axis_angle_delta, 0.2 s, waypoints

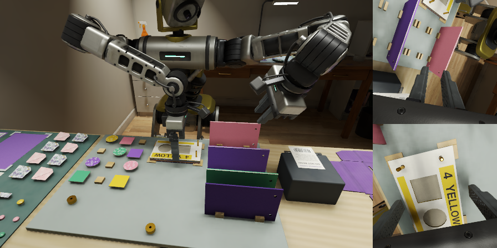R 348 55 45, 0 1 -100, 100 4 0, 108. L 385 285 192, -47 -29 -83, -83 -18 53, 22. Base. Camera 896 184 445, -85 -16 -49, -17 98 -2

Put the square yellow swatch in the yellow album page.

right position: 2.9 -2.6 0.4; rotation: -0.50 0.81 -0.30 0.1
left position: 4.7 0.2 -1.4; rotation: 0.40 -0.84 -0.36 9.8
base: 0.0 0.0 0.0
